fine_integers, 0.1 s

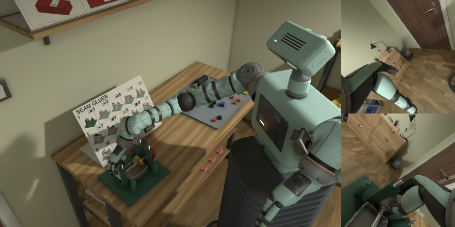R 646 -136 106, 0 1 -100, 84 55 1, 26, tips 12 19 104, 18 57 105, 3 58 105. L 318 392 475, 0 0 -100, -94 -34 0, 81, tips 13 10 103, 18 -89 104, 3 -90 105. Base. Camera 608 659 992, -18 -77 -61, -97 23 0
64569,-13593,10624,14911,27649,149,2557,1240,1912,10438,1813,5680,10534,334,5776,10513,31780,39191,47548,25708,-18033,19,8060,1268,1031,10332,1784,-8903,10426,344,-8953,10525,0,0,0

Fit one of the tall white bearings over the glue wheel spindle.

64565,-13591,10644,14914,27646,158,3590,1243,1465,10442,1808,6311,10535,334,6376,10513,31768,39187,47555,25712,-18037,16,8060,1268,1031,10332,1784,-8903,10426,344,-8953,10525,4,3,3
